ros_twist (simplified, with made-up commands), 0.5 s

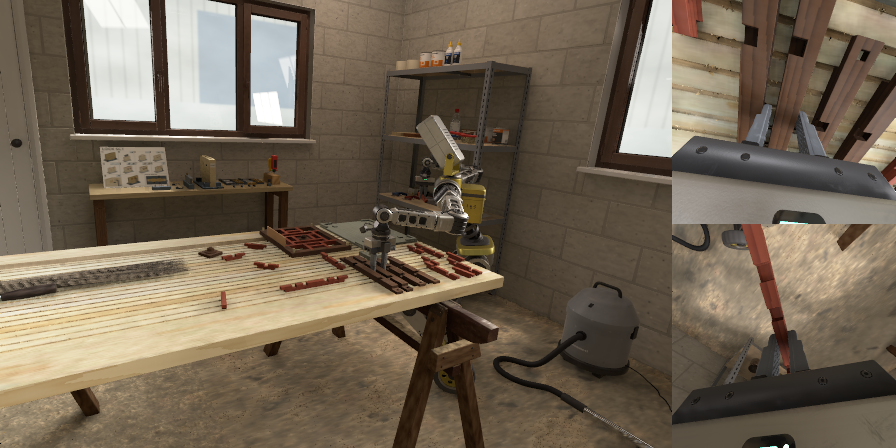R 180 -440 862, 0 0 -100, 97 24 0, 13. L 272 645 768, -1 0 -100, -71 -71 1, 35. Base. Camera 84 2100 1312, 23 -94 -25, -97 -25 6

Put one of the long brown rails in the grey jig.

right_twist: {linear: {x: 0.000, y: 0.000, z: 0.000}, angular: {x: 0.00, y: 0.00, z: 0.00}}
right_gripper: {position: 0.000}
left_twist: {linear: {x: -0.001, y: 0.000, z: -0.005}, angular: {x: 0.00, y: -0.01, z: 0.01}}
left_gripper: {position: 0.000}
cmd_vel: {linear: {x: 0.000, y: 0.000}, angular: {z: 0.000}}
